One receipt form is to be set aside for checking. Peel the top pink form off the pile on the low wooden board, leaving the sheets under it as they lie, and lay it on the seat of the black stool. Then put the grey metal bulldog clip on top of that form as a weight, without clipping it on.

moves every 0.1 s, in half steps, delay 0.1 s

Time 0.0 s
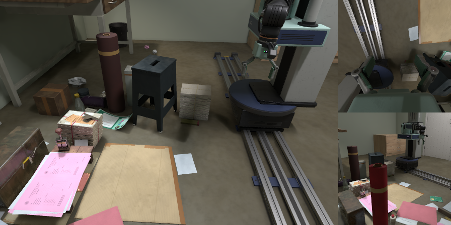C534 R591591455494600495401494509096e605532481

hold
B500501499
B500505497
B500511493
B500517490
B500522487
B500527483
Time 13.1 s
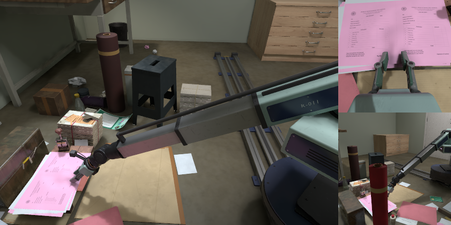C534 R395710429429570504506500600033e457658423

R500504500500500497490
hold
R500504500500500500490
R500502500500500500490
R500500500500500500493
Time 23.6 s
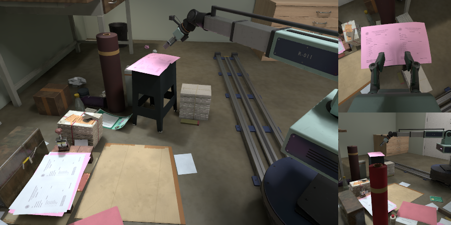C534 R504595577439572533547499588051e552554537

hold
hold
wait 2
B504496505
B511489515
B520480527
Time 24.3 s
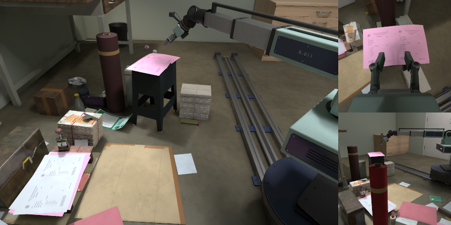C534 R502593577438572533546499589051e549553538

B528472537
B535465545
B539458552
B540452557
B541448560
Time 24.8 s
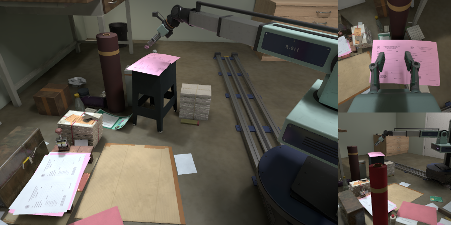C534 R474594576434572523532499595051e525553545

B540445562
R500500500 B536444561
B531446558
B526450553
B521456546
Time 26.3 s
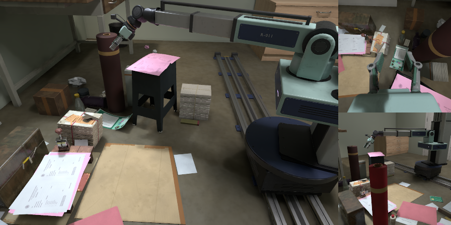C534 R426595556431572497493497600059e486555545

R412560410510458496500
R412574410510458496500
R419586417508456497500
R427594423510456499500
R432602430510454499500
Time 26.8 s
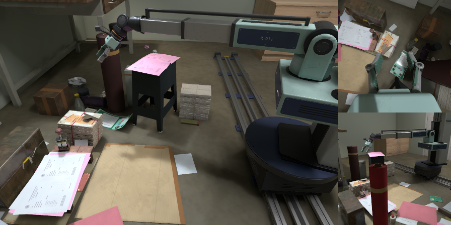C534 R409609538436574482464491593062e467566538

R436610431510454499500
R437618435508454500500
R442622437506456500500
R444624440504456501500
R449628444506456503500
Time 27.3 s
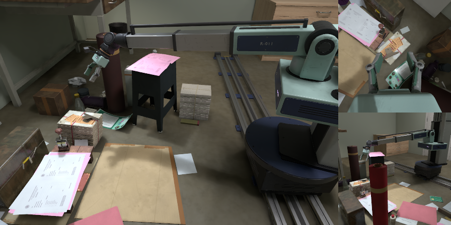C534 R397632525444576468437486576062e450587534

R453632451504458504500
R460634458504460504500
R473628470503466503500
R483614480501470504500
R491590489500478503500
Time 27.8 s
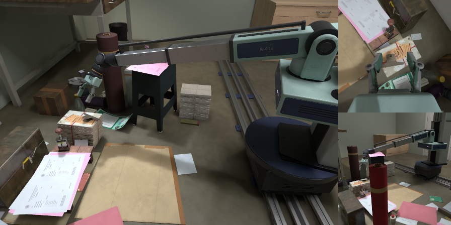C534 R388658516453576455418482555062e437611533

R497562494500486503500
R499534499500492500500
hold
hold
hold
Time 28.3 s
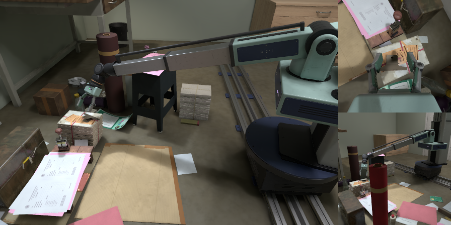C534 R387668515456576451414481548062e435618534

hold
R500516500497506494503
R500532500494510492504
R501548499491512489500
R501552499491510489500
R500554500
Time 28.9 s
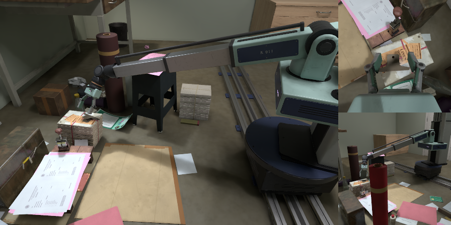C534 R388673515457576451416486552066e434624534

R500552500
R500548500
R500538500
R500522500
R500510500
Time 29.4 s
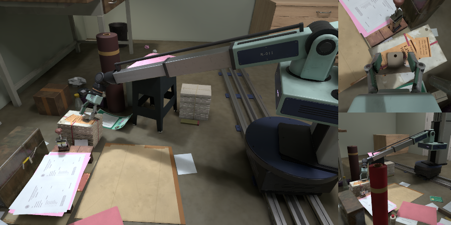C534 R388683515458576450416490554066e433632535

hold
R500502500500500500460
R500500500500500500460
R500500500500500500460
R500500500500500500460
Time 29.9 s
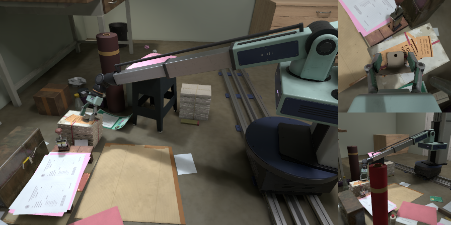C534 R388684515458576450416489554050e433632535

R500500500500500500460
R500500500500500500490
R500498500500500500490
R500490500500500500490
R500478500
R500458500
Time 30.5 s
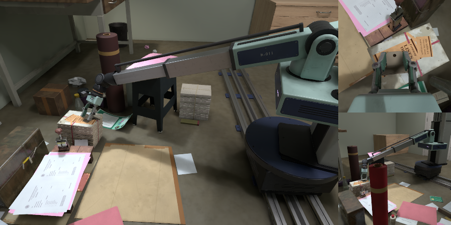C534 R388683515458576450416489554040e434631535

R500440500
R500428500
R500430500
R500448500
hold
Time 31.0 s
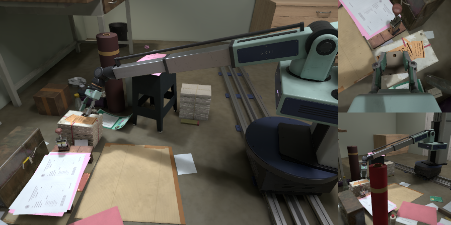C534 R388671515458576451417489554040e434619534

hold
hold
hold
R501472501501504501500
R503442503501508501500
R513406510504514501500
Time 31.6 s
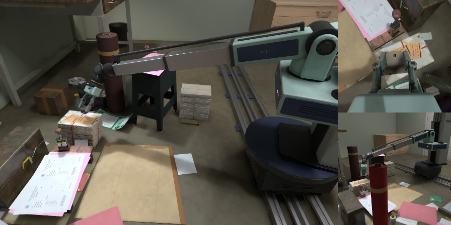C534 R388667515458576451417489555040e435615534

R523386520506518503500
R543380534506522503500
R558384546504524504500
R571392556503526503500
R578400563503528503500
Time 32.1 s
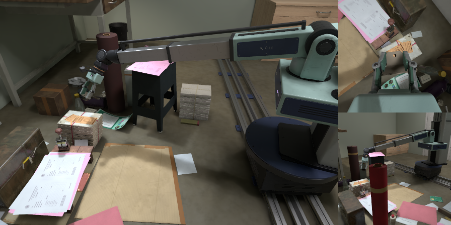C534 R395645521450577460425486565040e448594535

R584406566501528501500
R585408567503528503500
R587408569503528503500
R588410567503530503500
R590412572501530504500
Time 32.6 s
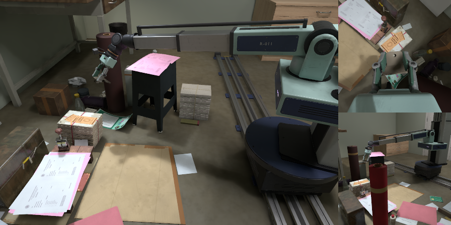C534 R412625534442576472440483578040e469577540

R592418571501532504500
R594422576501532504500
R597428576500534503500
R600432579499534504500
R602440578499532504500
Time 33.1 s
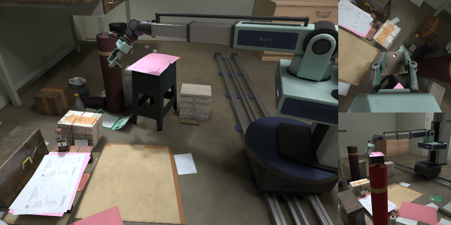C534 R430609549435575486460482590040e491564545

R607450583500532503500
R608460584500532503500
R611472587499534501500
R612484588499534501500
R612498585496536499500
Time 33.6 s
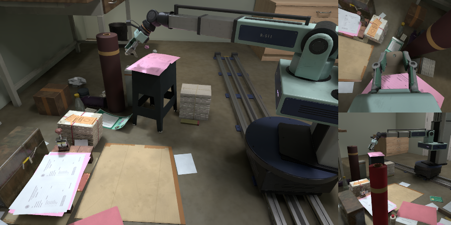C534 R452600566432573501482482597040e513558552

R608516584494536497500
R594548573490536496500
R574576556490532493500
R545590534490524493500
R524584518493514493500
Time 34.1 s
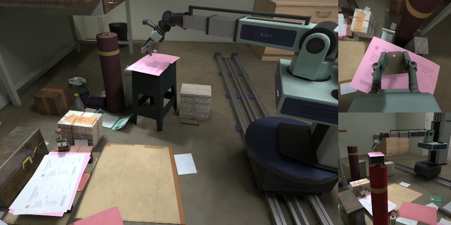C534 R471608581435575513505487599040e528565558

R510570507
R503552503
R500532500
hold
hold
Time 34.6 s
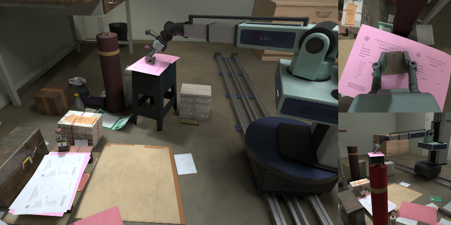C534 R473619583438577514509490599040e527573559

hold
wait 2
R501502499500502500500
R501506499
R501512499
R501514499
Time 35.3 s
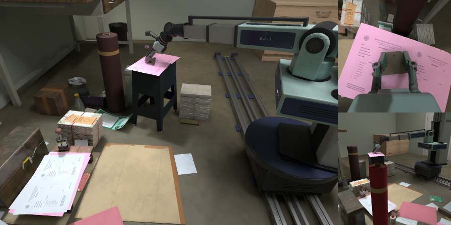C534 R473621583438577514509490599040e527574559

R500514500
R500514500
R500514500
R500516500
R500500500
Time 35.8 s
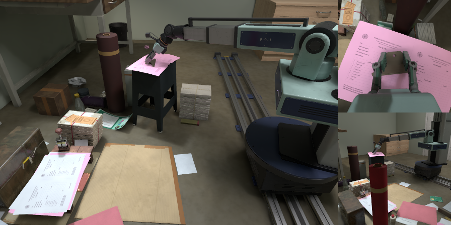C534 R474622583437576515510489599040e528576558

hold
hold
hold
hold
hold
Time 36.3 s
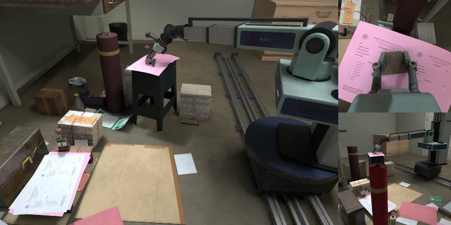C534 R473622583438577514510489599040e528575558

hold
hold
R500500500500500500528
hold
hold
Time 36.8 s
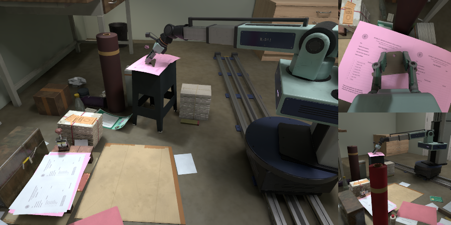C534 R473622583438577514510490599046e528575558

hold
hold
hold
R501494499
R507474499
R517448494500500500503
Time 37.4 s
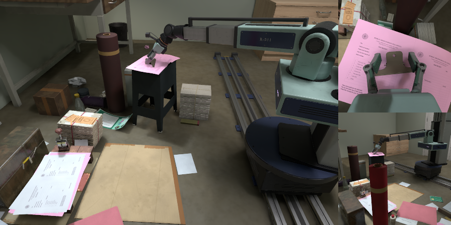C534 R474622583438577514510490599069e528574558

R532420487
R548402477500500500514
R566400467
R577406458500500500510
R582418454
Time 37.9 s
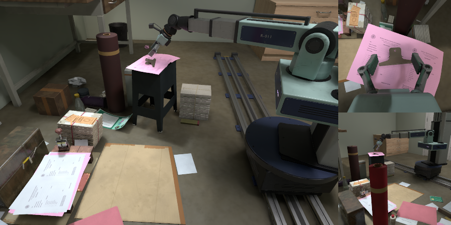C534 R482605579438577514510489599086e538559553

R579426454500500500505
R568440460
R552456470
R530474481
R514488491
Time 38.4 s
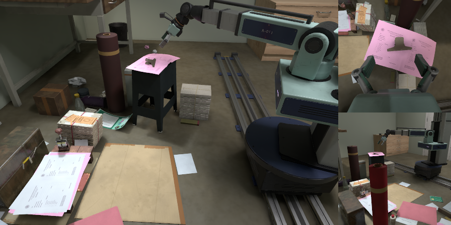C534 R496592571438577514510489599096e550549545

hold
hold
hold
hold
hold
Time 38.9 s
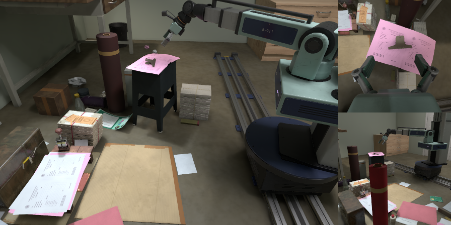C534 R497591570438577514510489599096e551548545

hold
hold
hold
hold
